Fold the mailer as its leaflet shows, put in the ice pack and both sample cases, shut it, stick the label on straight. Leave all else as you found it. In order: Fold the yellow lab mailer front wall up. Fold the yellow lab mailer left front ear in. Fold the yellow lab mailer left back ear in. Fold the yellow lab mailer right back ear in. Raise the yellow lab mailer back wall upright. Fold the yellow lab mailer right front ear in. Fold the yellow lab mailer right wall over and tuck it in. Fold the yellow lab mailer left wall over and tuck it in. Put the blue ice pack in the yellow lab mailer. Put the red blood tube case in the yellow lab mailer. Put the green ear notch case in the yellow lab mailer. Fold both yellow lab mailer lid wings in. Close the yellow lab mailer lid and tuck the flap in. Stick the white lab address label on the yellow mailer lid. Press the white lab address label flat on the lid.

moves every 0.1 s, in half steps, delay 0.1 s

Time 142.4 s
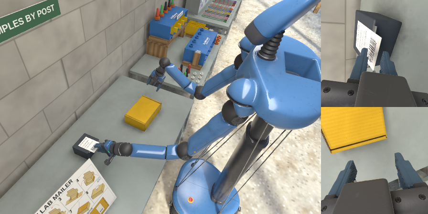C544 R508758562472596502416474547075e590737531 L428782439420549535545587480027e555741414

L492500503
L494492500
L496486502
L496482502
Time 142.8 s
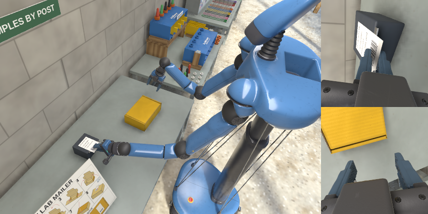C544 R508758562471596502416474547075e590737531 L426782440420550534546587481007e552740415

L496488502
hold
L500496500
L500492500
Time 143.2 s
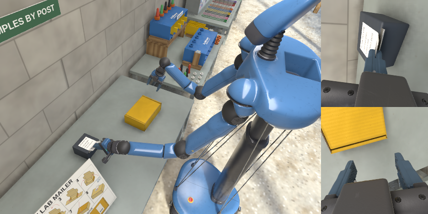C544 R508758562472596502416474547075e590737531 L425780441420549534545587481000e551740415

L499482502
L497470500
L496460502
L496454502
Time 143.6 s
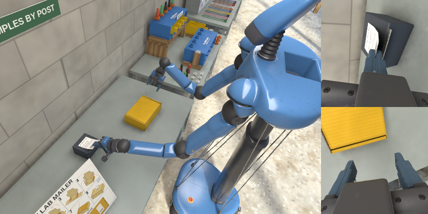C544 R508758562471596502416474547075e590737531 L425775441420550534546587481000e551740415

L495454503
L496458502
L496466502
L499478502
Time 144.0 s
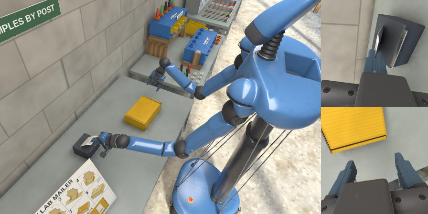C544 R508758562471596502416474547075e590737531 L424766441420550534546587481000e550739415

L499488502
L500496500
hold
hold
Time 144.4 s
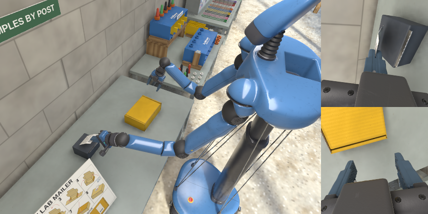C544 R508758562471596502416474547075e590737531 L423764441420550534546587481000e550739415

hold
L509498511
L520496523498500499500
L537494543
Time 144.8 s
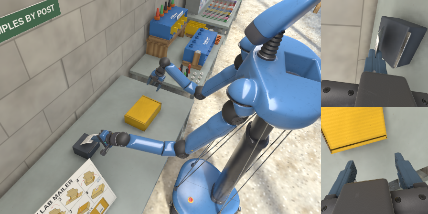C544 R508758562472596502416474547075e590737531 L425763443420550534546587481000e551739415

L551490561500500497500
L566490577498502496500
L573488586498502496500
L575488590498502496500
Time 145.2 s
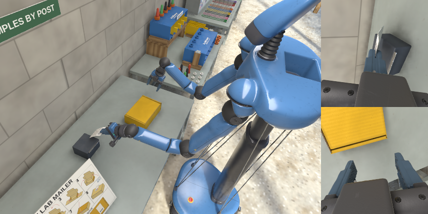C544 R508758562472596502416474547075e590737531 L437761457422552534548585479000e558743419

L575488590497502495500
L575490590497502495500
L574492592497502495500
L575492593497504495500
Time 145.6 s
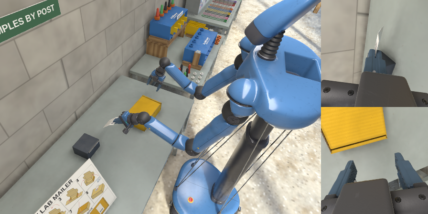C544 R508758562472596502416474547075e590737531 L453759477424556534551583477000e567746424

L577492591497504495500
L577492591498502493500
L575492590497502492500
L575492590497504492500
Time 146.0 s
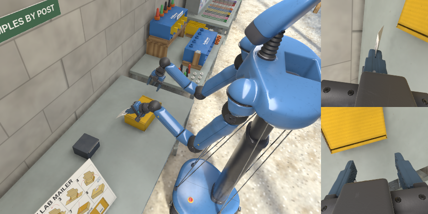C544 R508758562472596502416474547075e590737531 L470757498427560534554580474000e572746429

L577492591498504493500
L578492590498504493500
L578494587497504495500
L570492578497502495500
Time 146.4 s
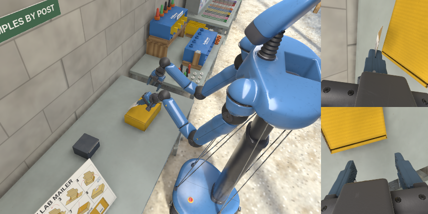C544 R508758562472596502416474547075e590737531 L487756518431564534558576471000e573744437

L559492566
L543494548500502497500
L526496528500502497500
L511498512
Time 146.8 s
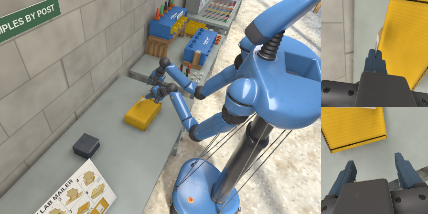C544 R508758562471596502416474547075e590737531 L498755531433567534559575469000e575742445

L503500503
hold
hold
L499512502
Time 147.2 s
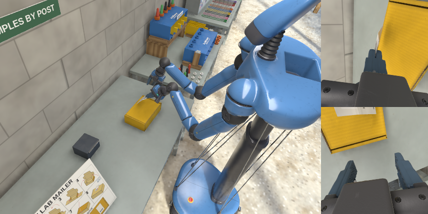C544 R508758562471596502416474547075e590737531 L499755532434567534559574469000e575742446

L496526502
L493532502
L494532500
L503530497
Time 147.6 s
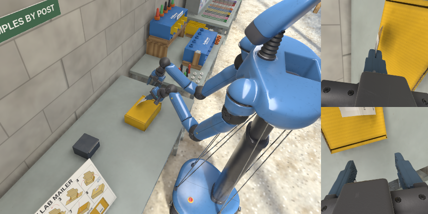C544 R508758562471596502416474547075e590737531 L498760532434567534559574469000e575742446

L512528495
L521530492
L525534487
L525538487
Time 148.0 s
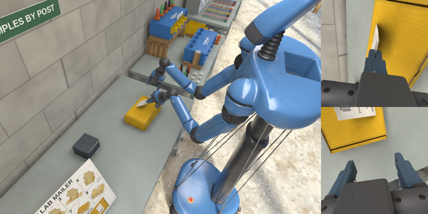C544 R508758562471596502416474547075e590737531 L501767531434567534559574469000e577743443

L522542487
L512546492
L505544497500500500510
L503526500500500500509
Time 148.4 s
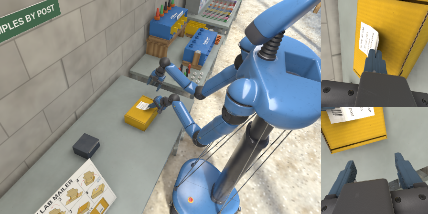C544 R508758562471596502416474547075e590737531 L504777529434567534559574469000e580745439

hold
hold
hold
L500500500
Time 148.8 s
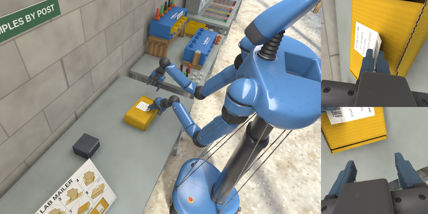C544 R508758562471596502416474547075e590737531 L505779529434567534559574469009e581746438

hold
L501498498
L504496498
L515494492
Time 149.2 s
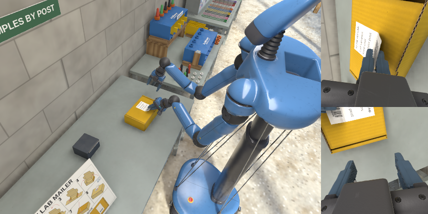C544 R508758562471596502416474547075e590737531 L505779529434567534559574469009e581746438

L525490487
L530484484
L531478482
L521486489
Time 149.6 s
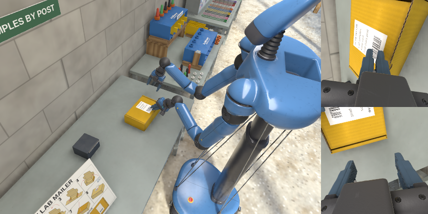C544 R508758562471596502416474547075e590737531 L510776526434567534559574469009e583747435

hold
hold
hold
hold
